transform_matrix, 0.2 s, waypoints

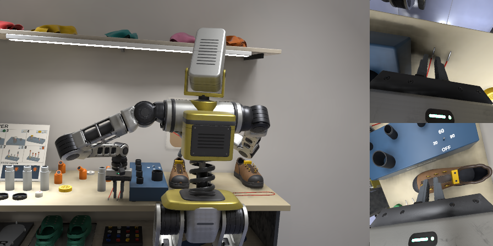R 470 15 163, 4 42 -90, 99 -10 0, 12. L 259 315 18, 0 0 -100, 7 100 0, 17. Base. Camera -1253 268 554, 98 -15 -13, -15 -99 6
right matrix: 0.090 0.995 0.043 0.470 0.900 -0.100 0.425 0.015 0.427 0.000 -0.904 0.163; gripper: 0.012
left matrix: -0.998 0.066 0.001 0.259 0.066 0.998 0.002 0.315 -0.001 0.002 -1.000 0.018; gripper: 0.017
base: 0.000 0.000 0.000

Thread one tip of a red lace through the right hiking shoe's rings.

left matrix: -0.998 0.067 0.002 0.259 0.067 0.998 0.003 0.315 -0.002 0.003 -1.000 0.010
